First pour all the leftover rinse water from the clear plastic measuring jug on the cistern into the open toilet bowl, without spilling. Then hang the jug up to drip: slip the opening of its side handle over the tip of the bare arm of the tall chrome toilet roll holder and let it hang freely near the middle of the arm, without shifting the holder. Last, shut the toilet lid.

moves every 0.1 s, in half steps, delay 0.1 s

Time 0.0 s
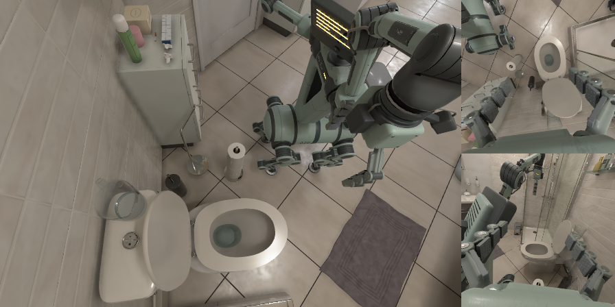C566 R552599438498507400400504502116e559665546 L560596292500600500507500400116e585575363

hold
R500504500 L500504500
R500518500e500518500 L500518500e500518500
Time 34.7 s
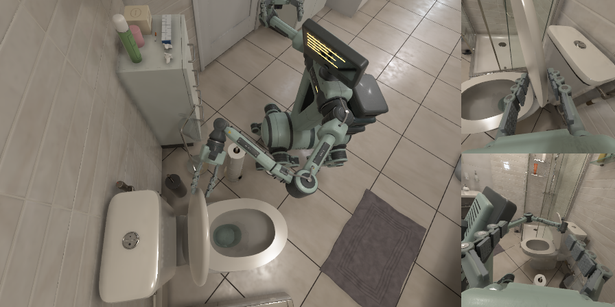C566 R552619438498507400400504502116e560685546 L485686296473550418409459505042e568668295

L597540514517474514500e550450479
L595546512516474513500e551452482
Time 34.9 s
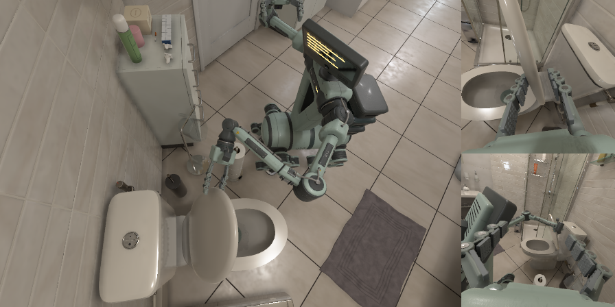C566 R552619438498507400400504502116e559685546 L493689296476553418411455497042e571666293

L592552513516474513500e545466485
L588556512516474513500e543480485
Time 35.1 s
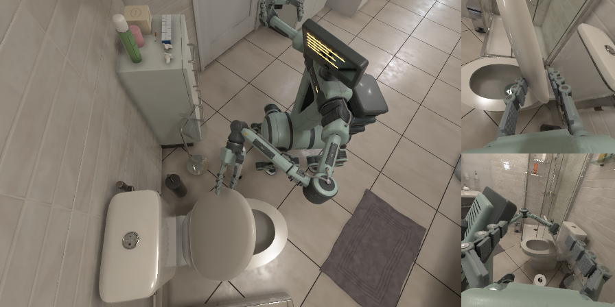C566 R552619438498507400400504502116e559685546 L503695298481556419414451486042e577660291

L584560511513474513500e537494486
L579566510509474515500e531506487
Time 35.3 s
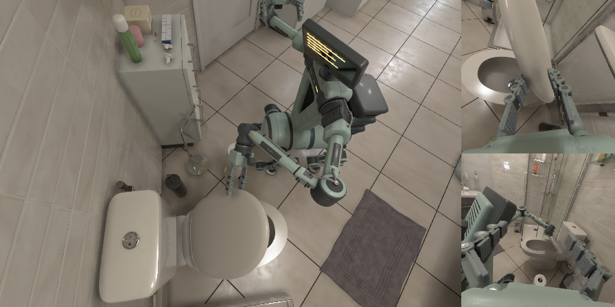C566 R552619438498507400400504502116e559685546 L515704299486560421420446473042e585659288

L575572509503476518500e524512489
L568576508501476521500e513518493
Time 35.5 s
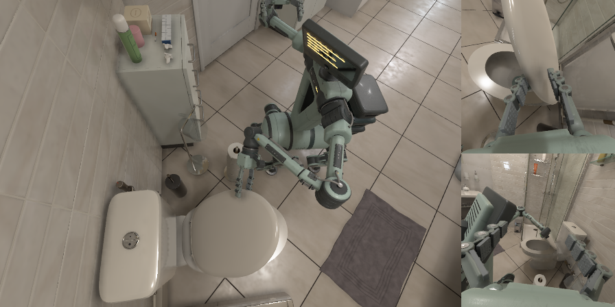C566 R552619438498507400400504502116e559685546 L524712300489560421427441466042e588660286

L563580507500474523500e504522495
L558584508498476524500e497524497
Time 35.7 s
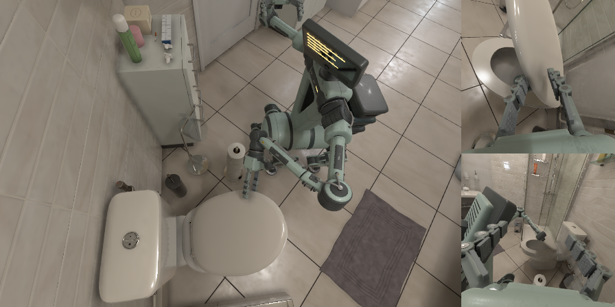C566 R552619438498507400400504502116e560685546 L531721300491559420436435459042e589663285

L551584507497476523500e487526500
L545584505497476523500e479530504
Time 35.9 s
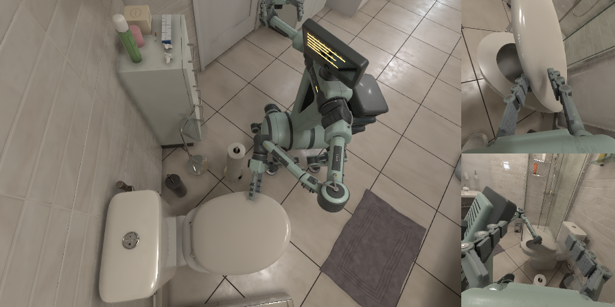C566 R552619438498507400400504502116e560685546 L537730301492557418447428455042e588666285

L539582506496478525500e471530507
L535578505496480525500
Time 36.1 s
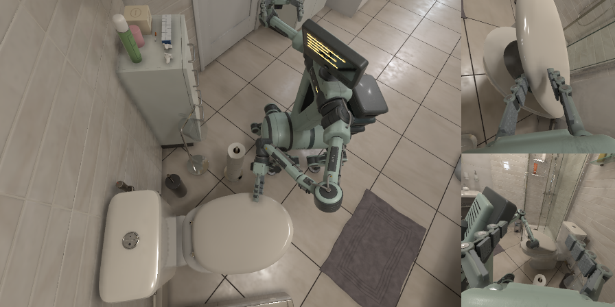C566 R552619438498507400400504502116e560685546 L542740301494555417458423452042e585669286

L527572504497480523500
L522566502497482520500
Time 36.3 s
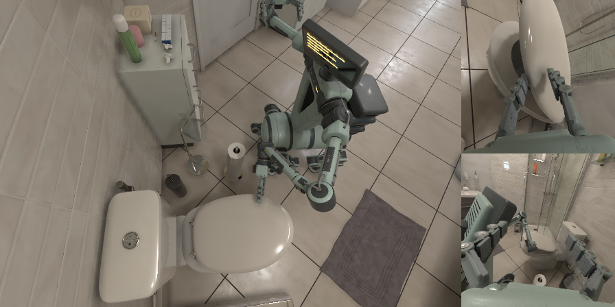C566 R552619438498507400400504502116e560685546 L545748302495553415469419451042e581673287

L516558503498486519500
L512548502499488514500
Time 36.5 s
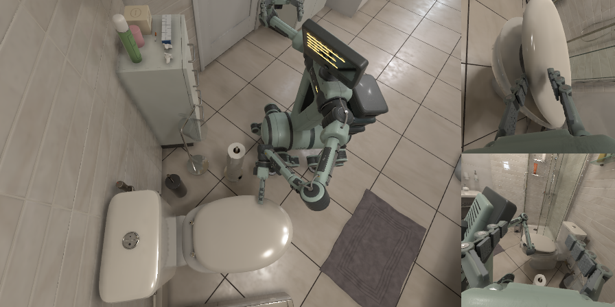C566 R552619438498507400400504502116e560685546 L547754302496552415476416451042e579675288

L509540502498488512500
L507530501498490512500e481514511
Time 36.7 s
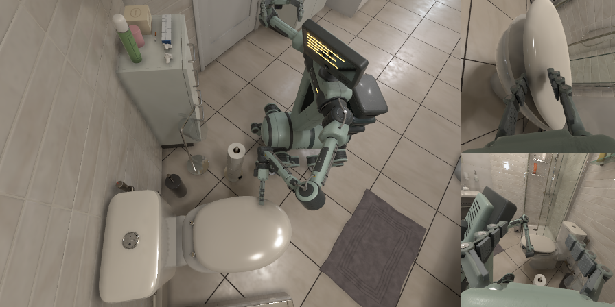C566 R552619438498507400400504502116e560685546 L548760302497551414484415450042e575681290

L506524499500494510500
hold
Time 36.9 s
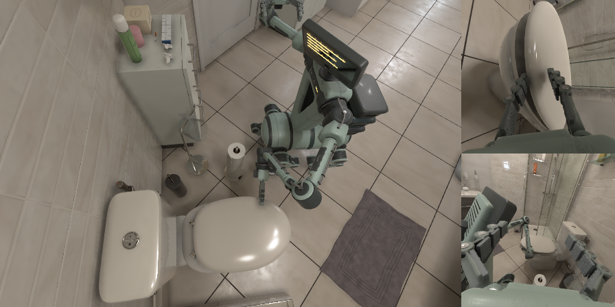C566 R552619438498507400400504502116e560685546 L548763302497550414489414450042e574682291

L501502498500498500500
hold
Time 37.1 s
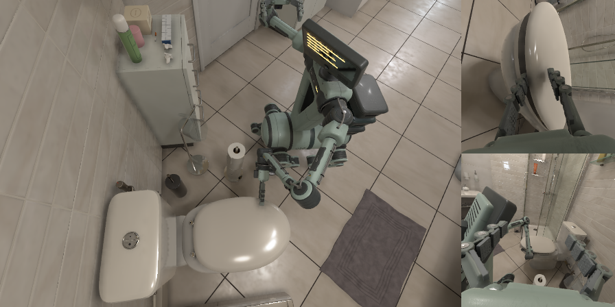C566 R552619438498507400400504502116e560685546 L549764302497550414490414450043e574682291

hold
L502494510
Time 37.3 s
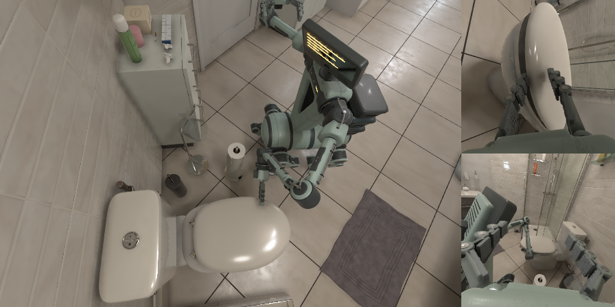C566 R552619438498507400400504502116e560685546 L549764302498550414490414450043e574682291

L501492521
L500494528
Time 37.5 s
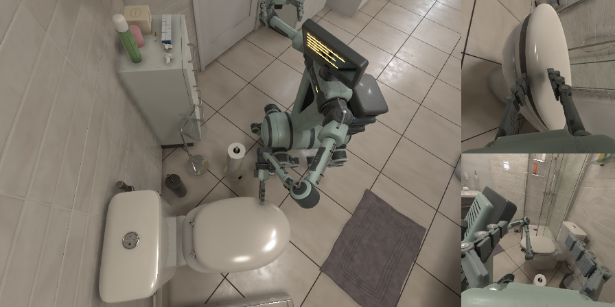C566 R552619438498507400400504502116e560685546 L549763304498550414490414450042e572683292

L500494528e472502519
L501494534e463494524
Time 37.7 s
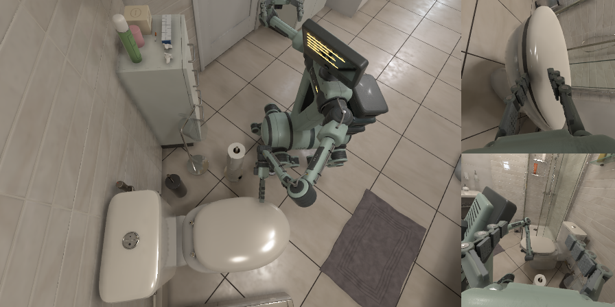C566 R552619438498507400400504502116e559685546 L549763308498550413490414450042e569683294

L501494537500500500540e457490527
L500490544500500500540e447482537
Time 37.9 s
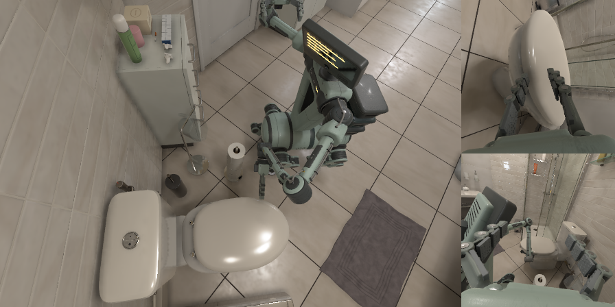C566 R552619438498507400400504502116e560685546 L549762312497550413490414451042e564682297

L500484551501500498540e441478548
L499476556501498498540e441472550
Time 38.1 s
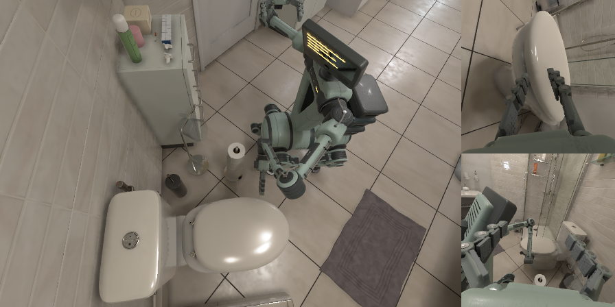C566 R552619438498507400400504502116e560685546 L549761316497550413490414451042e561681299

L496474556500498500540e447474553
L496478546500500500540e458480546
